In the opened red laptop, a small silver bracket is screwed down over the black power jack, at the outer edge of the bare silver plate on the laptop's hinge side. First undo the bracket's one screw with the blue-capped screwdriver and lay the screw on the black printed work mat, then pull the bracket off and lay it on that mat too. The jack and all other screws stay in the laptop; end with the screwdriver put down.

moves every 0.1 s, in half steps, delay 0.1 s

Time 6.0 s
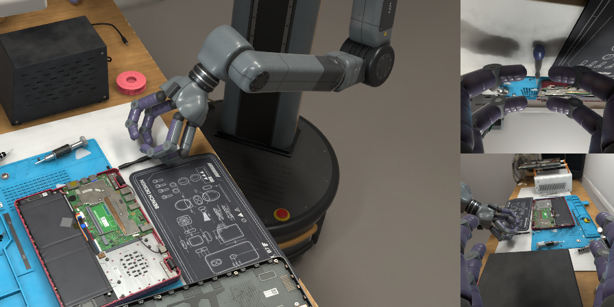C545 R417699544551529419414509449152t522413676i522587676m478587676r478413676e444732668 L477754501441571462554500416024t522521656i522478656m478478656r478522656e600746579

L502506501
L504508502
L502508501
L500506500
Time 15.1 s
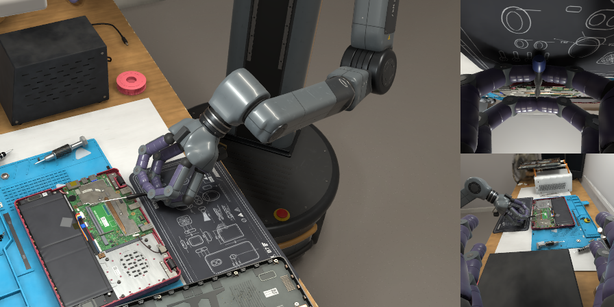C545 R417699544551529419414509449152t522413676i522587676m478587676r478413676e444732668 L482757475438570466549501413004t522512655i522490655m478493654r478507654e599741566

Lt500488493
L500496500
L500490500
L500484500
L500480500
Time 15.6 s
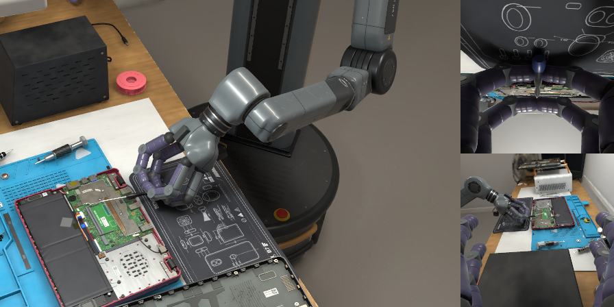C545 R417699544551529419414509449152t522413676i522587676m478587676r478413676e444732668 L482756474438570465549501413004t522512655i522489655m478493654r478507654e599741565

L502486501
hold
hold
hold
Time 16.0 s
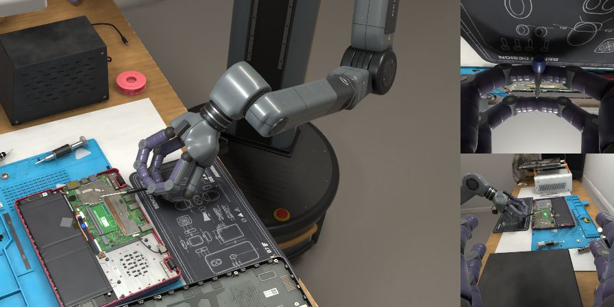C545 R417699544551529419414509449152t522413676i522587676m478587676r478413676e444732668 L482754475438570465549500413004t522512655i522489655m478493654r478507654e599741564

L500494500
L500486500
L501476498496504498500e496498495
L500468500492508498500
L500460500480518494500
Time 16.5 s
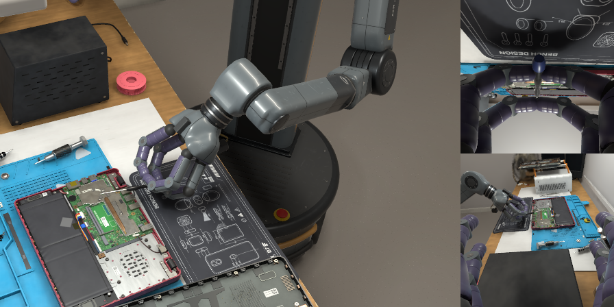C545 R417699544551529419414509449152t522413676i522587676m478587676r478413676e444732668 L482751474438570466548499412004t522512655i522489655m478493654r478507654e598741564

L503456499467532489500
L506458497452544484500
L510460494438554481500
L515466490433558478500
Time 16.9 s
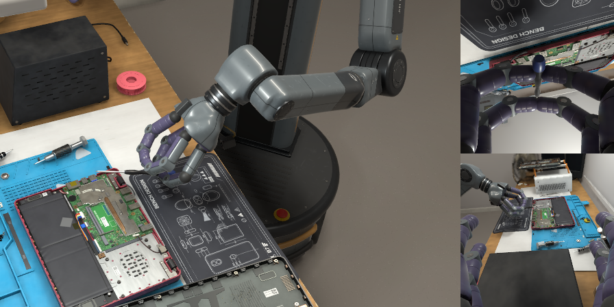C545 R417699544551529419414509449152t522413676i522587676m478587676r478413676e444732668 L482741474435566463526473407004t522512655i522489655m478493654r478507654e604737558

L521468486431558477500
L525472482427556475500
L527472478425554476500
L529474479425552476500e563460484
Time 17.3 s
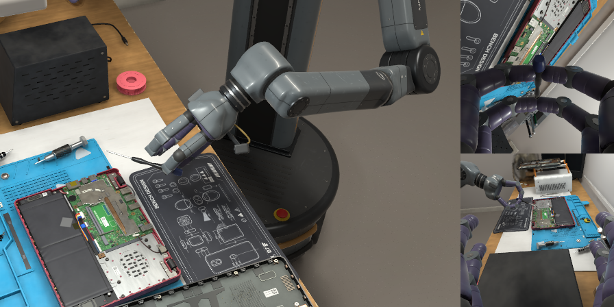C545 R417699544551529419414509449152t522413676i522587676m478587676r478413676e444732668 L486734471429557459479427435004t522512655i522489655m478493654r478507654e620729551

L529474479424550473500e559460486
L529480479424546473500
L527484478427542475500
L526494480432536475500
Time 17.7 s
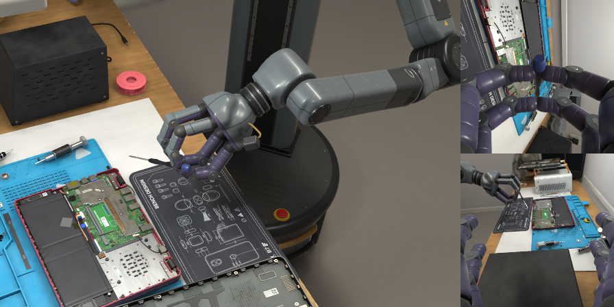C545 R417699544551529419414509449152t522413676i522587676m478587676r478413676e444732668 L492728466423547456448414499004t522512655i522489655m478493654r478507654e633720547

L526500480433532476500e545456492
L525504482439528479500e540458494
L524504481444524482500
L522508484449522482500
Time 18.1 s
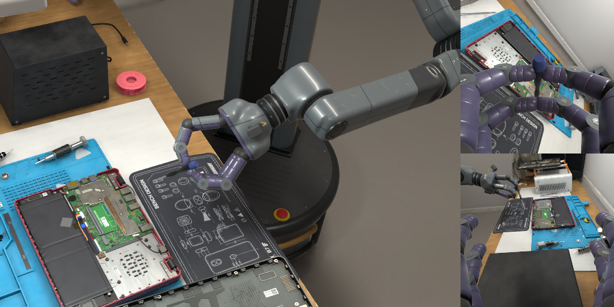C545 R417699544551529419414509449152t522413676i522587676m478587676r478413676e444732668 L498727461420538454441438552004t522512655i522489655m478493654r478507654e643710545

L520508483450520483500
L517510484455516483500
L516514486458514485500
L515514490462514487500e499522520
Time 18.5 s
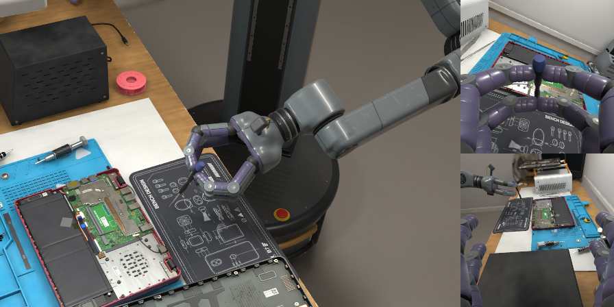C545 R417699544551529419414509449152t522413676i522587676m478587676r478413676e444732668 L503729457418532453445471578004t522512655i522489655m478493654r478507654e647707545

L514520491467512489500e492538528
L510526494475508491500e487542529
L505526496482504495500e486534522
L501520498e491520513
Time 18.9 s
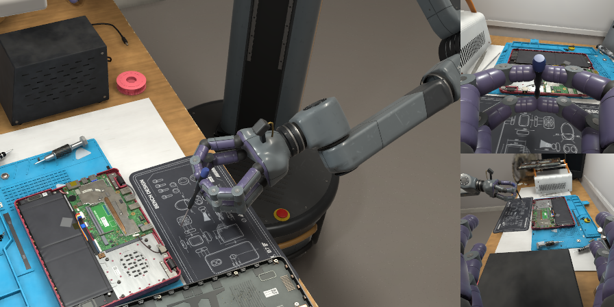C545 R417699544551529419414509449152t522413676i522587676m478587676r478413676e444732668 L505733455416527454451496587004t522512655i522489655m478493654r478507654e645713550

L501512503498500499500e498506504
L505508503502498496500e506492497
L509506505504500493500e514478491
L513508509506500492500e521466486
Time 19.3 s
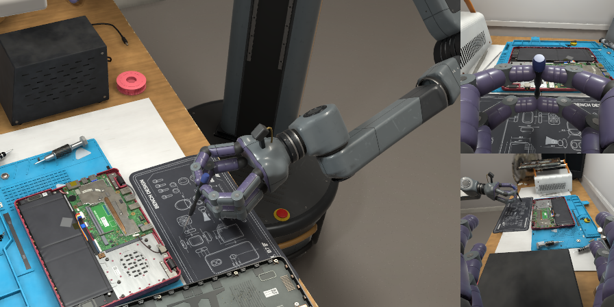C545 R417699544551529419414509449152t522413676i522587676m478587676r478413676e444732668 L506736455416528453451500587004t522512655i522489655m478493654r478507654e645715552

L518512512508500489500
L522512514508500484500
L524512515509502482500
L526512514512502482500
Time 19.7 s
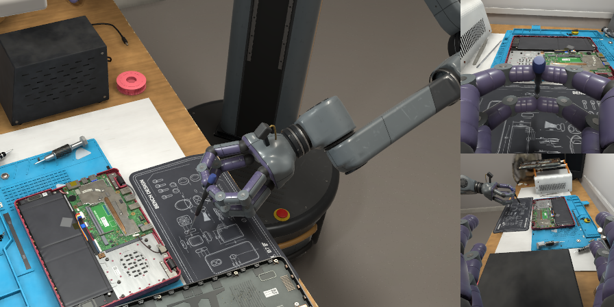C545 R417699544551529419414509449152t522413676i522587676m478587676r478413676e444732668 L510739458419537454451500587004t522512655i522489655m478493654r478507654e650706549

L526510514512500482500
L526510514512500482500
L524508515513502480500t500492496i500514493m500510494r500489494
L524508515511500479500t500491495i500515492m500511493r500488493
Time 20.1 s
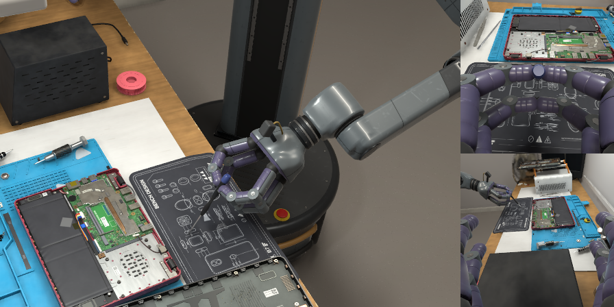C545 R417699544551529419414509449152t522413676i522587676m478587676r478413676e444732668 L516741461425551458451500587004t522512655i522489656m478493654r478507654e654700547

L525506513510500481500t500490494i500516490m500513492r500487492
L526508514512502482500t500489493i500517489m500514491r500486491
L525508513512500482500t500488492i500519488m500515490r500485490
L522510514511500479500t500488493
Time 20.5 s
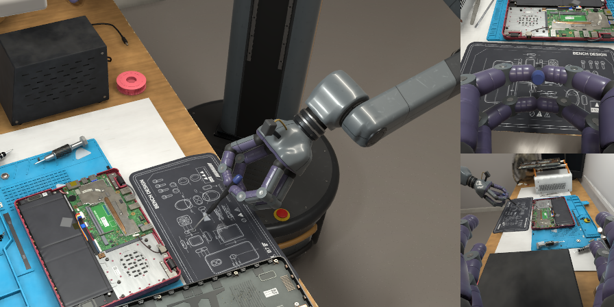C545 R417699544551529419414509449152t522413676i522587676m478587676r478413676e444732668 L522744464433565463451500587004t522512656i522489656m478493654r478507654e656695546

L520510513510500481500
L518510512511500483500
L516508508509502487500
L511506506506502489500
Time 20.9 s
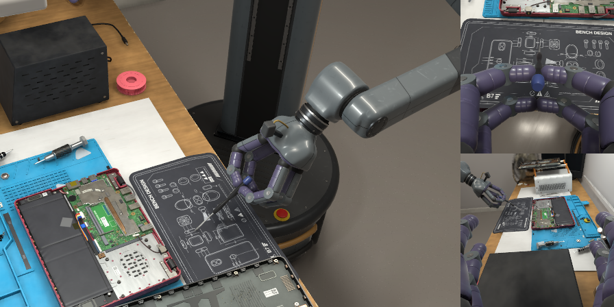C545 R417699544551529419414509449152t522413676i522587676m478587676r478413676e444732668 L528746467443576468451500587004t522512656i522489656m478493654r478507654e655693544

L505504503503500495500
L502500501
hold
hold
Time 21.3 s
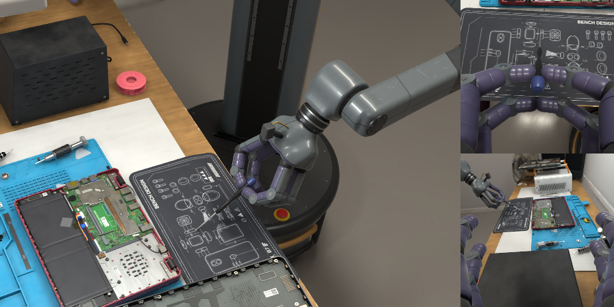C545 R417699544551529419414509449152t522413676i522587676m478587676r478413676e444732668 L529748468447579470451500587004t522512656i522489656m478493654r478507654e655693544

L500498500
L500490500501500498500t500486491i500521485m500518488r500482488
L498478499i500522485
L494460499503500495500
L488446496503500490500
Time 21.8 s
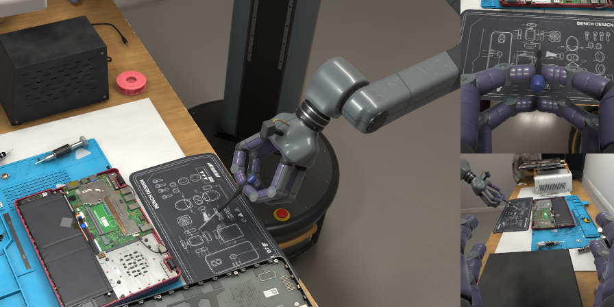C545 R417699544551529419414509449152t522413676i522587676m478587676r478413676e444732668 L529745468447580471451500587004t522512656i522489656m478493654r478507654e655692543

L479442484505498487500
L471448473507498483500
L460458461508498481500
L451470451509498480500
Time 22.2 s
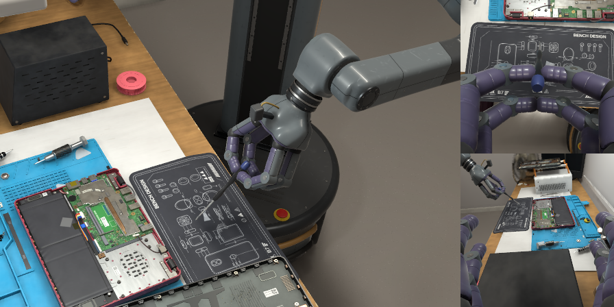C545 R417699544551529419414509449152t522413676i522587676m478587676r478413676e444732668 L525733465455585473451501587004t522512656i522489656m478494654r478507654e646691535

L446478444507498479500
L444480443506498480500
L444482443506498480500
L444484443506498480500
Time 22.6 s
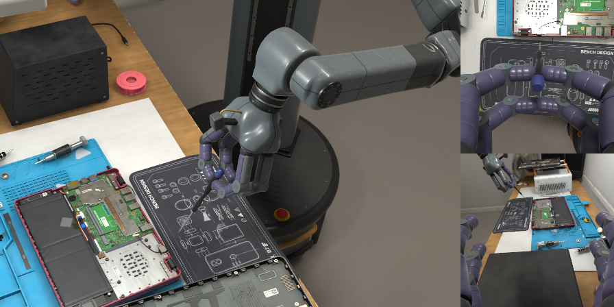C545 R417699544551529419414509449152t522413676i522587676m478587676r478413676e444732668 L515729455467592478450503587004t522512656i522489656m478494654r478507654e623689521

L442488442505498482500
L444492443503498481500
L448498448502498483500
L456502454503498486500
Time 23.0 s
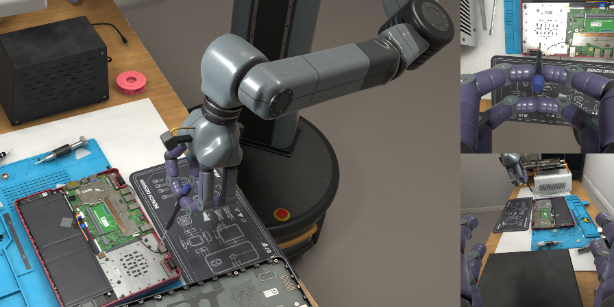C545 R417699544551529419414509449152t522413676i522587676m478587676r478413676e444732668 L502726441483597484450506586004t522512656i522489656m478494654r478507654e597680514

L469502468501498489500
L482502479499498493500
L493502487
hold
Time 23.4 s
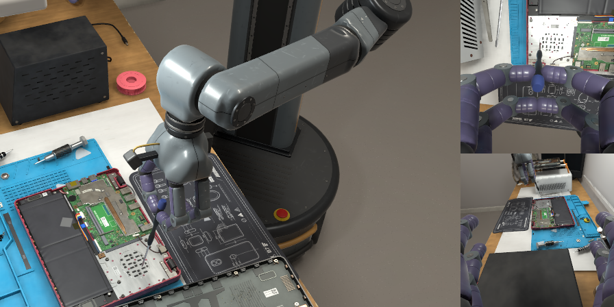C545 R417699544551529419414509449152t522413676i522587676m478587676r478413676e444732668 L494726434493599486449508586004t522512656i522489656m478494654r478507654e577672514

hold
hold
L504500502497512496500
L506498506498524492500
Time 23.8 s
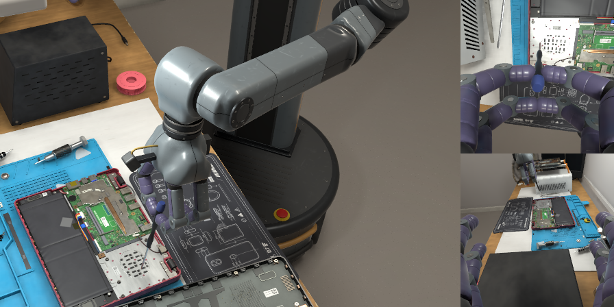C545 R417699544551529419414509449152t522413676i522587676m478587676r478413676e444732668 L494726433493599486449509586004t522512656i522489656m478494654r478507654e577672514

L510496507499542486500
L511494508500558479500
L510494510500572475500
L510496512501578473500
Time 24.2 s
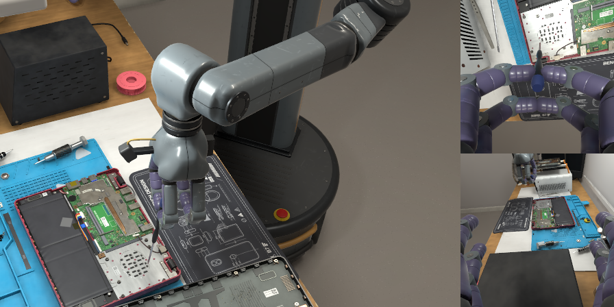C545 R417699544551529419414509449152t522413676i522587676m478587676r478413676e444732668 L496726435499599485480514597004t522512656i522489656m478494654r478507654e577670514

L508498511501568476500
L505500507501554480500
L503504506503536486500
L501506503502518492500
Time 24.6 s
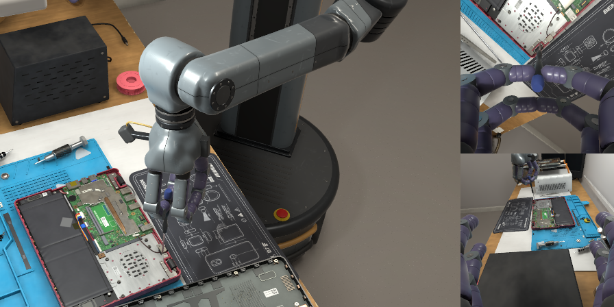C545 R417699544551529419414509449152t522413676i522587676m478587676r478413676e444732668 L498725437509598483534513593004t522512656i522489656m478494654r478507654e575667514

L499506502
L499504502
L500502500
hold
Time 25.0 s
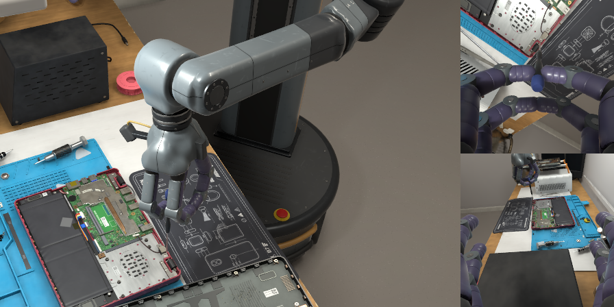C545 R417699544551529419414509449152t522413676i522587676m478587676r478413676e444732668 L499726437511598483541511590004t522512656i522489656m478494654r478507654e574667514

hold
Lt500487492i500523484r500482488
L501500503
hold
hold
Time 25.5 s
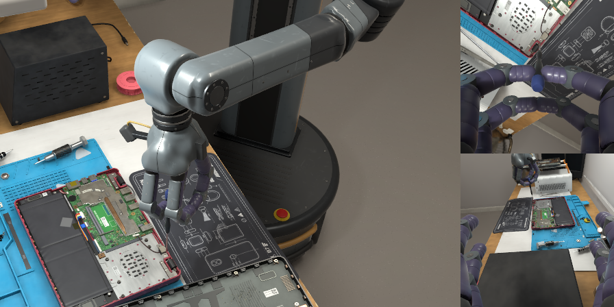C545 R417699544551529419414509449152t522413676i522587676m478587676r478413676e444732668 L499727437511598483541511590004t522512656i522489656m478494654r478507654e574668514

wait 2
L502502501
hold
L500504500
L500506500
L500506500
